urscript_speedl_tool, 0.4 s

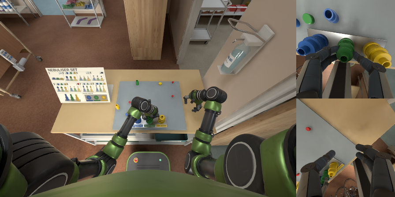R 288 724 357, 0 100 1, 70 1 -72, 51, tips 0 -35 145, 12 33 146, -12 33 147. L 13 806 303, -6 100 2, 100 6 4, 30, tips 0 23 144, 12 -24 146, -12 -24 146. Base. Head 0 60. Camera 1712, 0 87 50, 100 0 0

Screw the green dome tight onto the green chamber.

speedl(in_tool([0.000, 0.000, 0.000, 0.00, 0.00, 0.00]), a=5) # right
rq_move(152) # right
set_thumb([0.000, 0.000, 0.000]) # right
set_index([0.000, 0.000, 0.000]) # right
set_middle([0.000, 0.000, 0.000]) # right
speedl(in_tool([-0.005, -0.001, 0.001, -0.02, 0.09, 1.58]), a=5) # left
rq_move(224) # left
set_thumb([0.000, 0.008, 0.005]) # left
set_index([0.000, -0.004, 0.002]) # left
set_middle([0.000, -0.007, 0.003]) # left
set_base([0.000, 0.000, 0.000])
set_head([0.00, 0.00])
